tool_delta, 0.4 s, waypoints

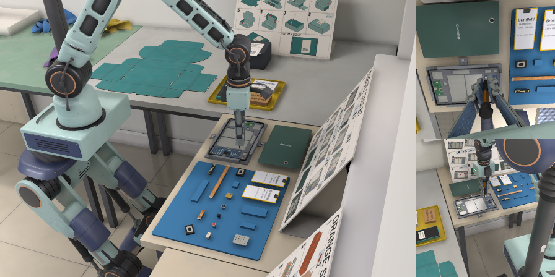R 33 799 1151, -2 100 1, -16 1 -99, 11. Base. Camera 1642, -4 57 82, 100 8 0

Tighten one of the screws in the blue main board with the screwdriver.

R497504507502500603495
